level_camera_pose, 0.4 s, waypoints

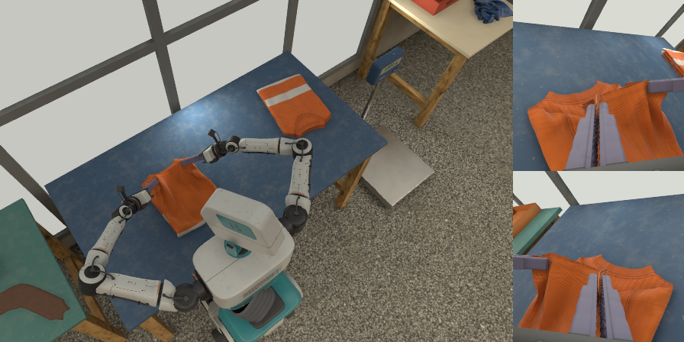R -284 1569 926, -86 50 -6, 28 58 76, 5. L -413 1572 820, 28 50 82, 81 -58 8, 4. Base. Camera 1684, 2 87 49, 100 -3 0
R429892481414550494528558576005 L397893455528550582581442508004 B500500500

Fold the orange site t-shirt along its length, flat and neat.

R428893482418557497537557573007 L396894456524557578580443517000
